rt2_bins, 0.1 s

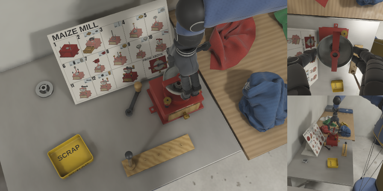R 627 -280 199, -1 0 -100, -99 12 1, 103, tips 0 -65 177, 15 61 178, -15 60 178. Base. Camera 249 66 1213, 35 -19 -92, -50 -86 -1

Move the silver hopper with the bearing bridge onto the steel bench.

0 129 128 137 128 128 128 107 128 128 128 128 128 128 128 128 128 128 128 128
